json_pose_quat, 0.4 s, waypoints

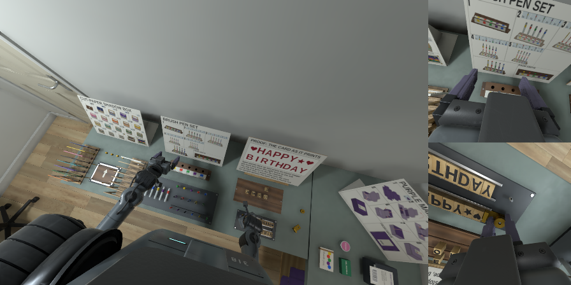R 105 -205 29, 0 0 -100, -57 82 0, 24. L 313 301 229, 67 0 -74, 0 -100 0, 94. Base. Camera 210 14 1006, 30 8 -95, 26 -97 0
{"right": {"position": [0.105, -0.205, 0.029], "rotation": [0.001, 0.301, -0.953, -0.001], "gripper": 0.024}, "left": {"position": [0.313, 0.301, 0.229], "rotation": [0.000, -0.933, 0.001, -0.360], "gripper": 0.094}, "base": [0.000, 0.000, 0.000]}

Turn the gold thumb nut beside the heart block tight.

{"right": {"position": [0.105, -0.205, 0.043], "rotation": [0.002, 0.653, -0.758, 0.001], "gripper": 0.039}, "left": {"position": [0.312, 0.300, 0.229]}}
